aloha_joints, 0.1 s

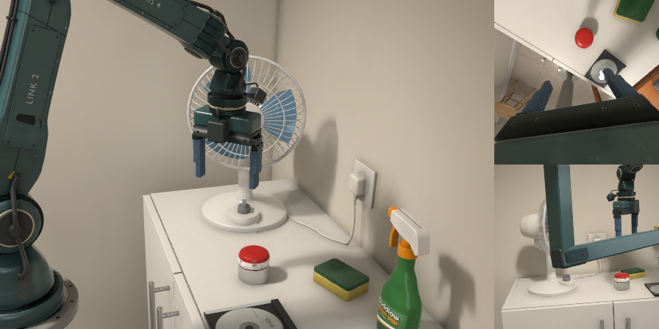R joints 27 13 113 -1 54 -27, 345 -169 1034, 2 1 -100, 2 -100 -1, 98. Camera -497 -619 1426, 84 41 -36, 45 -89 3
[0.467, 0.224, 1.969, -0.024, 0.936, -0.466, 0.89]

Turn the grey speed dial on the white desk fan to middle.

[0.484, 0.268, 1.963, -0.123, 0.858, -0.494, 0.80]
